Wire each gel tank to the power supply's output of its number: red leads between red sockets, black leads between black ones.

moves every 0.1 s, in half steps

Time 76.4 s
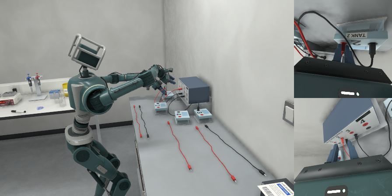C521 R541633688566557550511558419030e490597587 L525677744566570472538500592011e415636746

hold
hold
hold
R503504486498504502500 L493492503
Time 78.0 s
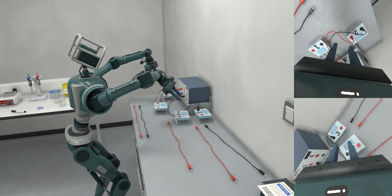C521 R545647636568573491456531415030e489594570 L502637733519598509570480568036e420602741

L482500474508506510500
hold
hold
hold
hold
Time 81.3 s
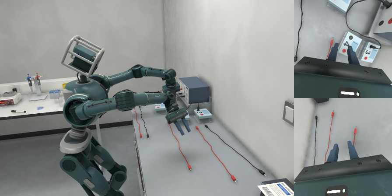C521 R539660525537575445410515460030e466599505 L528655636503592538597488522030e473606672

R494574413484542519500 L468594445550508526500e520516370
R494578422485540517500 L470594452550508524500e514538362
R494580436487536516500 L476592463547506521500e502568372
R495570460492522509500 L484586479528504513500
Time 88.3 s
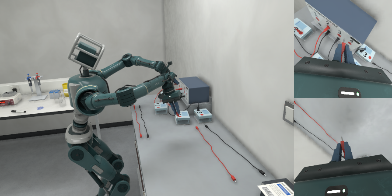C521 R533648573530594485415533541011e465600523 L542635682558571541558499418011e453590704

B501528527
B501524524
B501518518
B501510510
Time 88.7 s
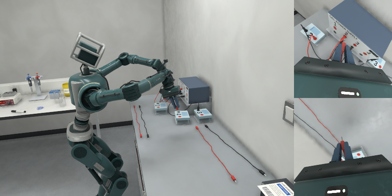C521 R534648592531594487413533536011e471600540 L537635701556571544563499422011e446590720

hold
hold
hold
hold
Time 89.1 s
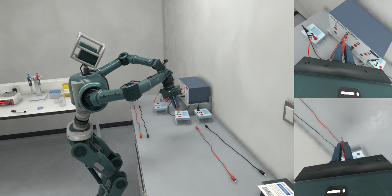C521 R535648592531594487413533536011e471600541 L537635701555570544563500422011e445590721

hold
hold
hold
L503518484500520500500
L508538469500540500500
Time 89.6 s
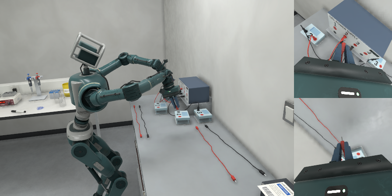C521 R535648592531594487413533536011e471600541 L537635701556570543561499421011e445591722

L512546468500548500500
L516548470500550500500
L523550476500548500500
L530550483500542500500
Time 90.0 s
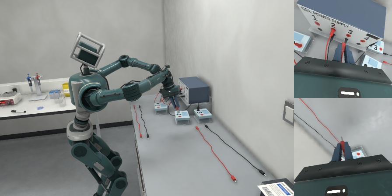C521 R535648593531594487413533536011e471600541 L540645694568571520529500404011e444597729

L534548494500524500500
L532542502e515524485
L520524502
L506506501
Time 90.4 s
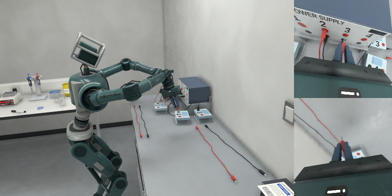C521 R535648593531594487413533536011e471600541 L547655693570571510514500401011e447603728

L500500500
hold
hold
hold
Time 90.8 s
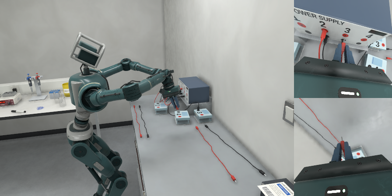C521 R535648593531594487413533536011e471600541 L547656693570571510514500401011e447603728

hold
hold
hold
L504500501
L508500500
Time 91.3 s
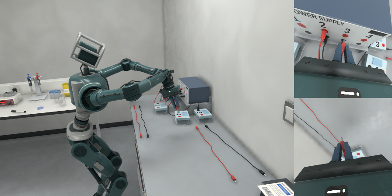C521 R535648593531594487413533536011e471600541 L548656693570571510514500401011e447603728

L510502500
L510502500
L510500500
L508500500
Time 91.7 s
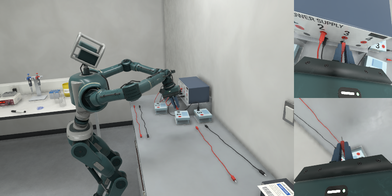C521 R535648593531594487413533536011e471600541 L550656693570571510514500401011e448605726

L506502499
L506502501
L506504501
L504506501
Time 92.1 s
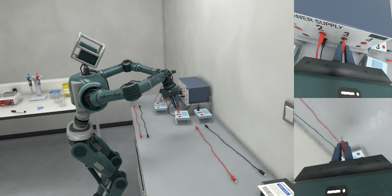C521 R535648593531594487413533536011e471600541 L551657693570571510514500401011e449605725

L504506501
L504504501
L508500501
L510498502
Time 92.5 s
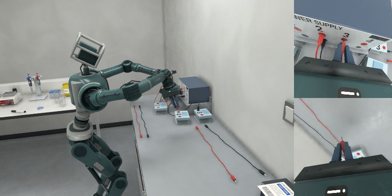C521 R535648593531594487413533536011e471600541 L552657693570571510514500401011e449606724

L510498502
L514498503500502498500
L516498503
L516496503
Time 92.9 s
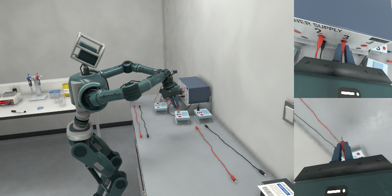C521 R534648593531594487413533536011e471600541 L554657693569572509514500401011e450607723

L518496503501500496500
L522496504
L524496504501500494500
L524494504
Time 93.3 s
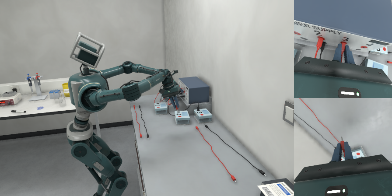C521 R534648593531594487413533536011e471600541 L555657694569572510514500401011e450608721

L526494505501500492500
L529494506
L504504501500500500500
hold
